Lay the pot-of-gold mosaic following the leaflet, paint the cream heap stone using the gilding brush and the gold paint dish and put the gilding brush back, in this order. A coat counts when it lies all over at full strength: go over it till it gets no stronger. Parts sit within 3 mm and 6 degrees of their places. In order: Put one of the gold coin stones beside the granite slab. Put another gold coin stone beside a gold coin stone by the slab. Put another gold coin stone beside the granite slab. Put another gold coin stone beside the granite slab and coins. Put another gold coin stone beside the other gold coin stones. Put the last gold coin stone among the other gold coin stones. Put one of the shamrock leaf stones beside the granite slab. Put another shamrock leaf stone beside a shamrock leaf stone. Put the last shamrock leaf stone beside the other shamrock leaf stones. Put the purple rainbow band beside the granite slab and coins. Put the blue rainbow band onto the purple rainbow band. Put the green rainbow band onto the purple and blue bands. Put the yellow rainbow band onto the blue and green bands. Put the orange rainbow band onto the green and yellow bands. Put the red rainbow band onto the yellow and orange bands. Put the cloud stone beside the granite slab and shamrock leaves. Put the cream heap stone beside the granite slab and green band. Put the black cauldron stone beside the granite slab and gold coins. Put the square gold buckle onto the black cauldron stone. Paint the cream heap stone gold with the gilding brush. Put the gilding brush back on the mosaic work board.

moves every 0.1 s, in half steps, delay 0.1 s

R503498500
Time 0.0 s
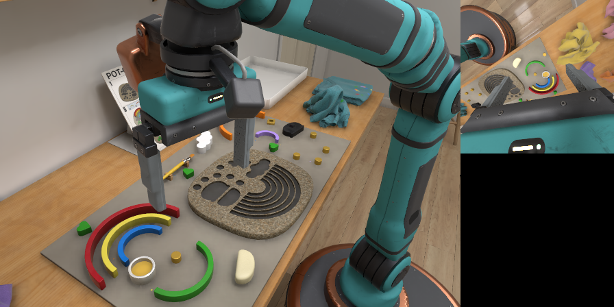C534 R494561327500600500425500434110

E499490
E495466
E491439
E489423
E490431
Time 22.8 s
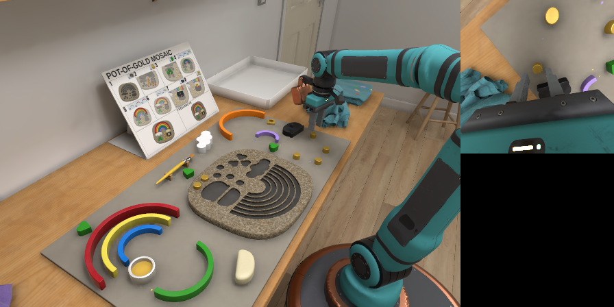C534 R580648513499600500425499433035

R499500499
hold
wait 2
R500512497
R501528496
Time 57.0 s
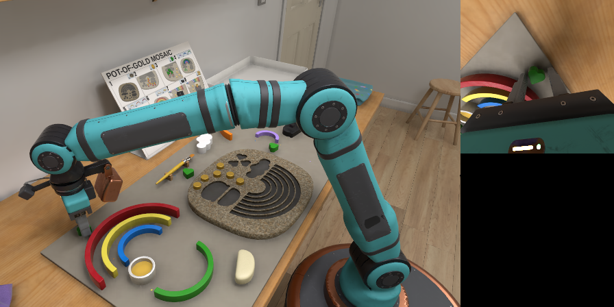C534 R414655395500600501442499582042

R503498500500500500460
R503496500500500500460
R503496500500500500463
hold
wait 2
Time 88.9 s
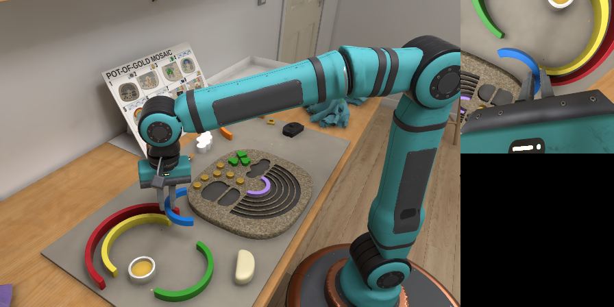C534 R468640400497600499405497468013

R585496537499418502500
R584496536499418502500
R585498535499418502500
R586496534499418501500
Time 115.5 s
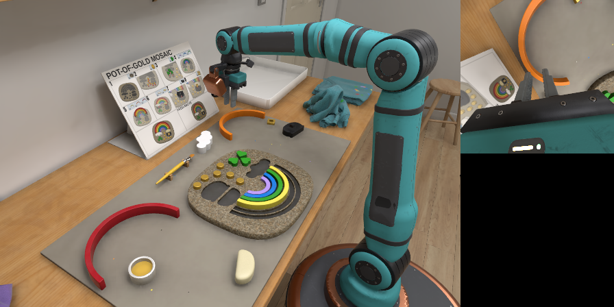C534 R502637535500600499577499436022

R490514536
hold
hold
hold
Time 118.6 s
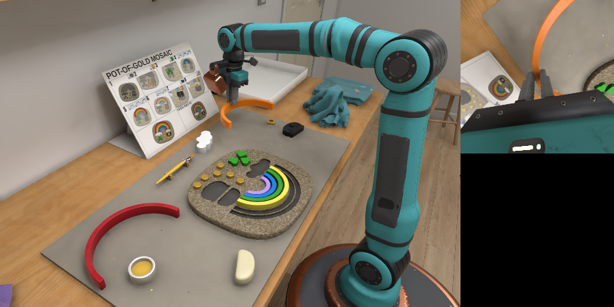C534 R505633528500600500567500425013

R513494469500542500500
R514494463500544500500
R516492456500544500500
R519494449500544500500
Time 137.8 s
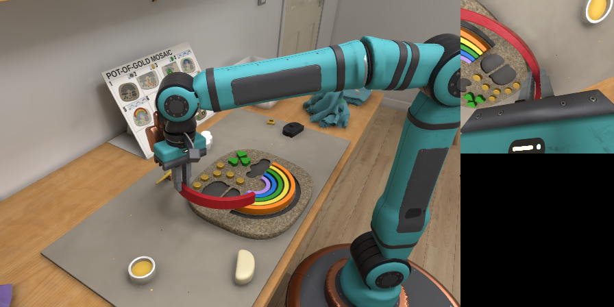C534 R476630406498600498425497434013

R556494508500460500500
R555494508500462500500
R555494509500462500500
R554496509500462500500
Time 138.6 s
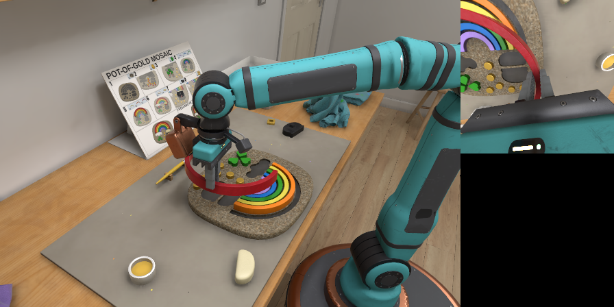C534 R494630409499600496463495407013

R555494510500462500500
R555496509499462498500
R556496509500462498500
R554496509502462500500
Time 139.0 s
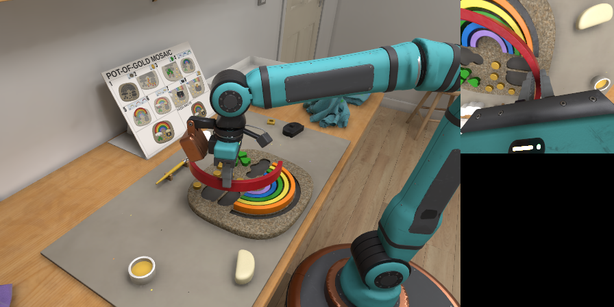C534 R503630411500600495486495401013

R555494510502462500500
R555496509500460500500
R556494510500460500500
R555496510500460500500
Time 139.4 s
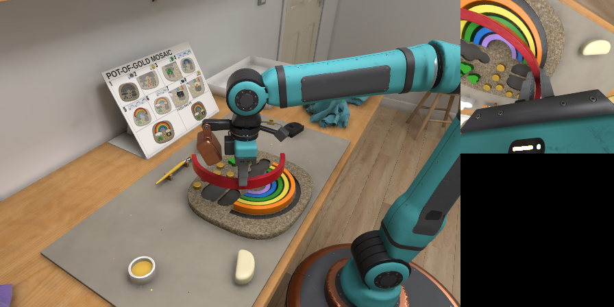C534 R512630412501600495510495401013

R555494509500462500500
R555496509500462500500
R554496507500462500500
R554496509500462500500
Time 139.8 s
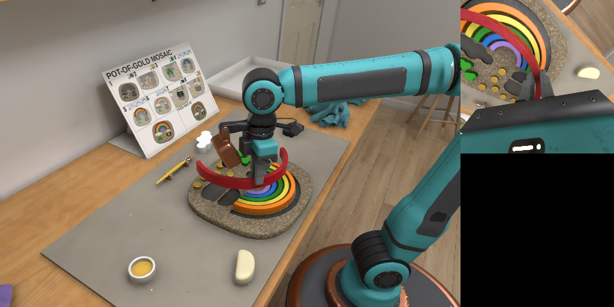C534 R521630414502600494533494406013

R555496508501462498500
R555496509501462498500
R554496508500462500500
R553496509500462500500
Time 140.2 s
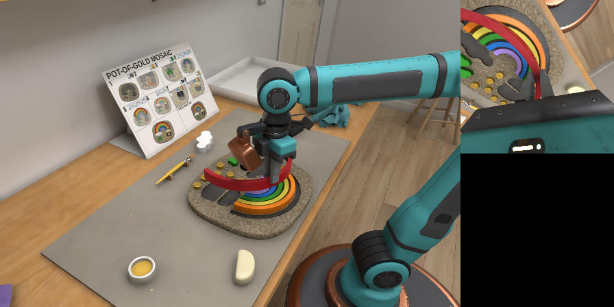C534 R531630416504600495554493416013

R546498507500462500500
R536498505501462498500
R527498505501462498500
R526502505500462500500
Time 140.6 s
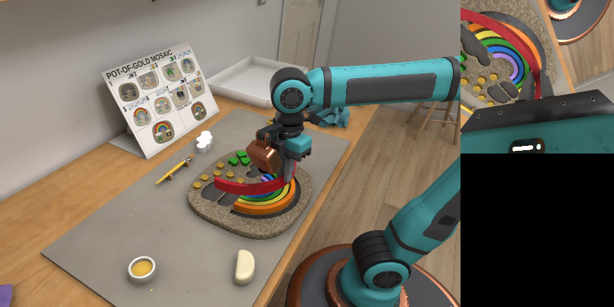C534 R538630417506600495572493431013

R538520506500470500500
R549542507501480502500
R546560506501490502500
R529562504
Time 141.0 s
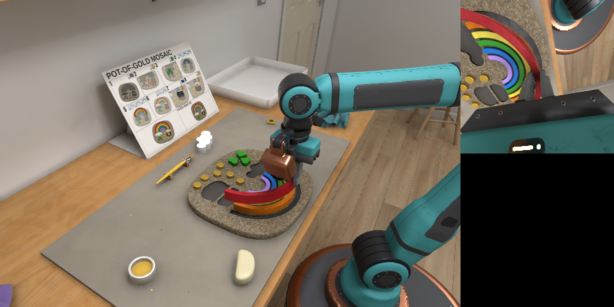C534 R545635418507600497583492444013

R511544502
hold
hold
hold
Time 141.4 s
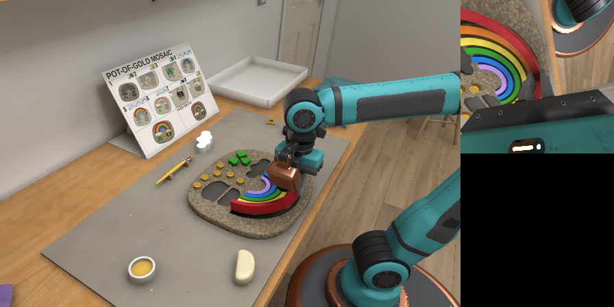C534 R547643419507600496583492445013

hold
hold
R501496497
R498498497
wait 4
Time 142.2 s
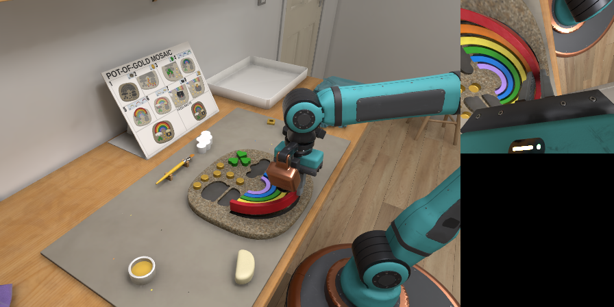C534 R547643418507600496583492445013

R502500499502498503500
R502504499501498504500
R502508499
R502510499
R500512500
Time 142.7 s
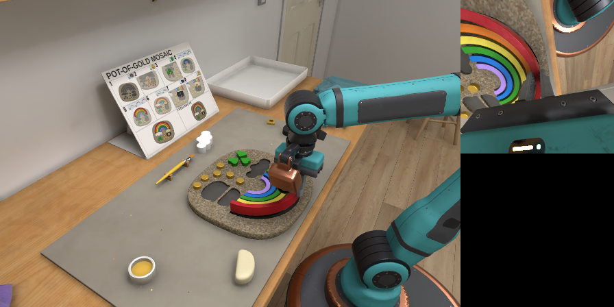C534 R547644418505600496584494446013

R500512500
R500508500
R500502500501500502500
hold
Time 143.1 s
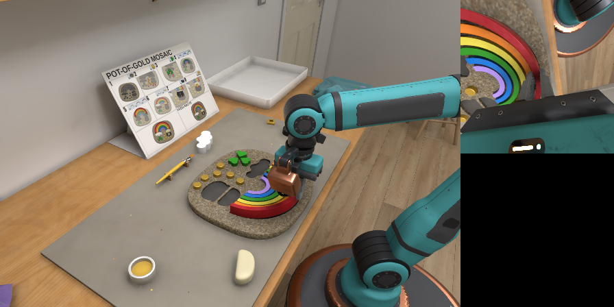C534 R547646419505600496584494446013

hold
R501500497500500500510
R501500497500500500506
hold
R500498500
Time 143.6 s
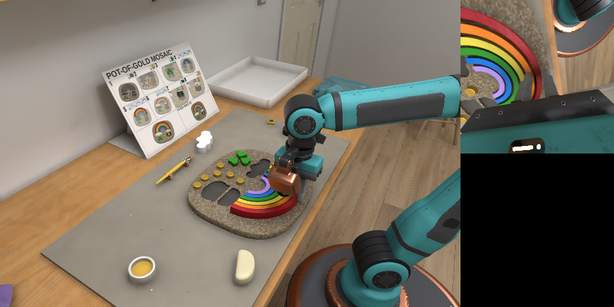C534 R547646418505600496584494446019

hold
hold
R502476499
R496454505
R470444534
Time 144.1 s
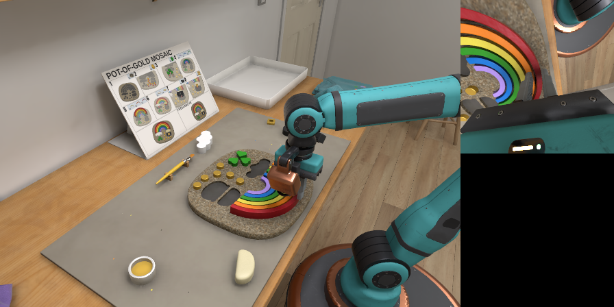C534 R547645419505600496584494446019

R436454567501502502500
R412472595503504501500
R403486604504506502540
R403494607504506502540
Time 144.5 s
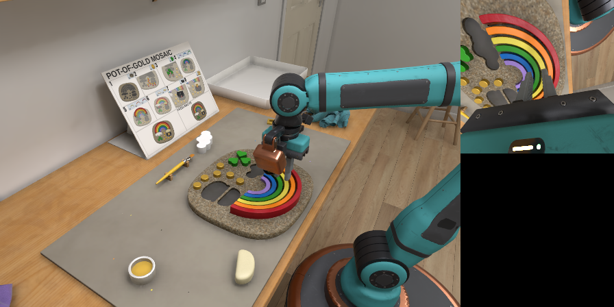C534 R537637430504600496583494445019

R404498608504506502540
R404500608504506502529
R406500606
R407500604502506503500
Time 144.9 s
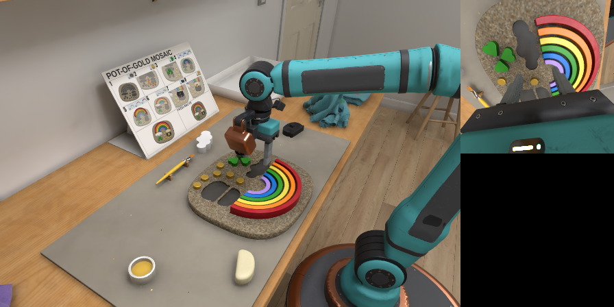C534 R520637448503600497581496441068

R409498603
R408498605504506502500
R408500604504504502500
R408502603504506502500
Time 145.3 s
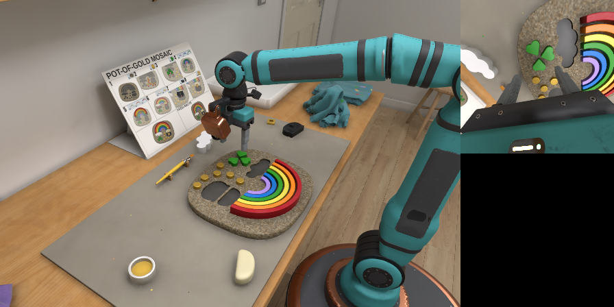C534 R504637466502600498579497439069

R407504602502506503500
R410512602502506503500
R414524597503504503500
R434538575
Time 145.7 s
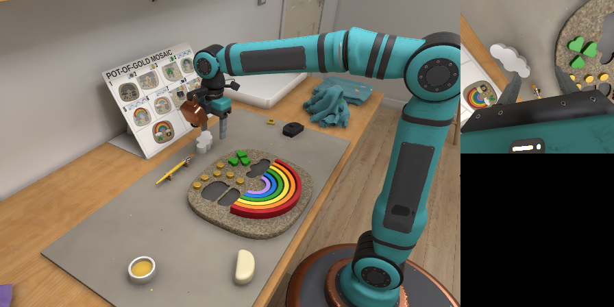C534 R488638484501600499577498436069

R457544549
R482534523
R495516507
hold
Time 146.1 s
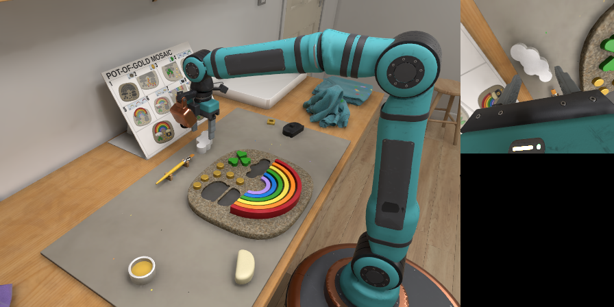C534 R480645492501600499577499436069

hold
hold
R503514500500502500500
R503528503
R503540503
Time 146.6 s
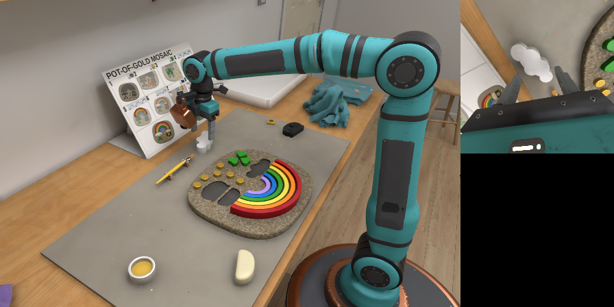C534 R480646492500600500577499436069

R501538502
R503524500
hold
hold
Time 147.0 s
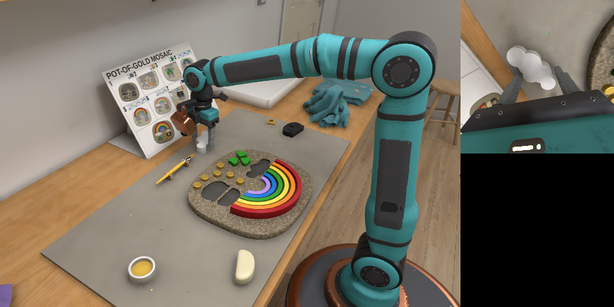C534 R480653493501600499576499435069

hold
R502498499500500500460
R502498499500500500460
R502498499500500500460
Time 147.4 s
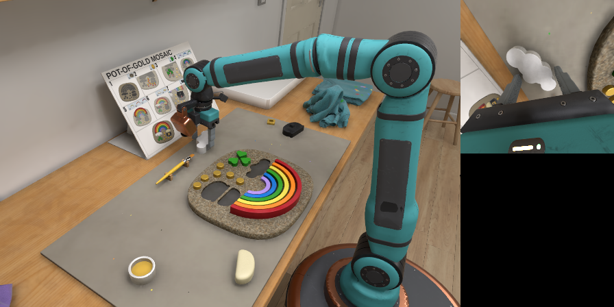C534 R480653493501600500576499435058

R503498500501500502490
R503498500501500502490
R503498500500500500490
hold
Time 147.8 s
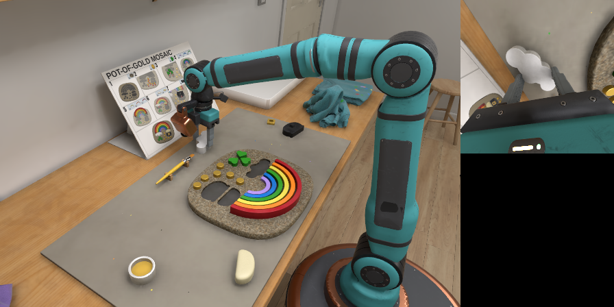C534 R480653493500600500576500435057

hold
hold
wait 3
R502472499
R506444495
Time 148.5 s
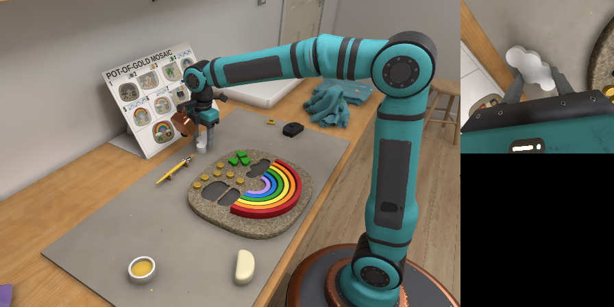C534 R480653493501600500576499435057

R527418477
R555412453501504502500
R581432431501518502500
R594454419500534500500
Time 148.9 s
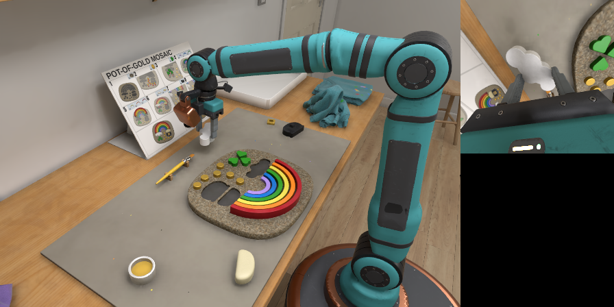C534 R485641488500600500576500434057

R601478415499540499500
R604490412499538499500
R605496409500536500500
R607500408500538500500
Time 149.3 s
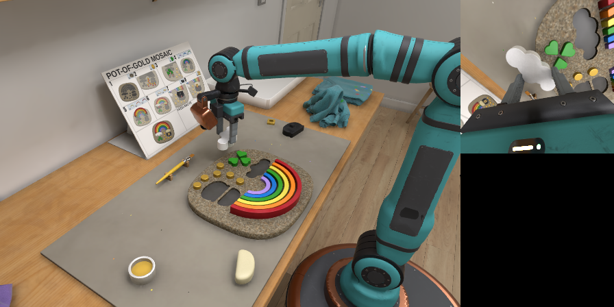C534 R502637473500600500559500419057

R603510411500536500500
R595520417500532500500
R575534436500520500500
R549540457
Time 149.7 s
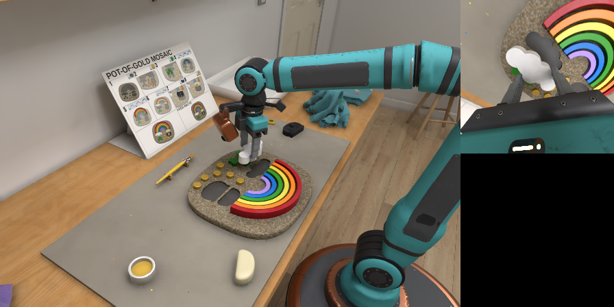C534 R519640458500600500541500409057

R525532478
hold
hold
hold
